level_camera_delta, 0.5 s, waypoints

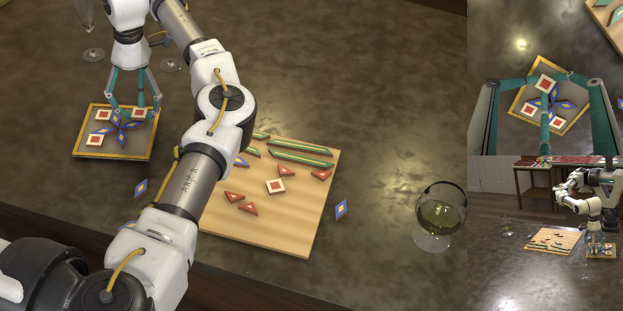R -208 963 1071, 0 100 0, -9 0 -100, 33, tips 0 -21 199, 21 11 199, -20 10 199. Base. Camera 1820, 0 72 70, 100 0 0

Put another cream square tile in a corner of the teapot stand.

R500510499500500500485t500501500i495499499m505499499 B500500500
